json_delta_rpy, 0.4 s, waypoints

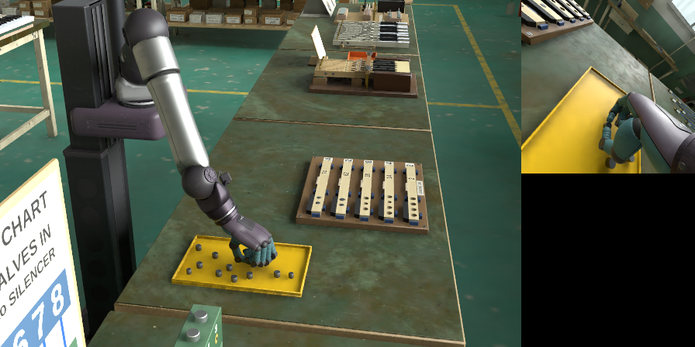R 458 -431 825, 0 0 -100, 100 -4 0, 3, tips 18 33 106, 19 58 108, 6 44 73, -10 40 65, -21 39 59. Base. Camera 697 -1621 1621, -17 89 -42, 98 18 0

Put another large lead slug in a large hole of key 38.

{"arm": {"position": {"x": -0.2, "y": -0.2, "z": 8.7}, "grip": 0.00, "thumb": {"thumb_x": 0.0, "thumb_y": 6.6, "thumb_z": -2.3}, "index": {"index_x": 0.9, "index_y": -6.9, "index_z": -3.0}, "middle": {"middle_x": 0.0, "middle_y": 0.1, "middle_z": -4.6}, "ring": {"ring_x": 0.0, "ring_y": 0.0, "ring_z": -4.3}, "little": {"little_x": 1.5, "little_y": 1.0, "little_z": -4.2}}}
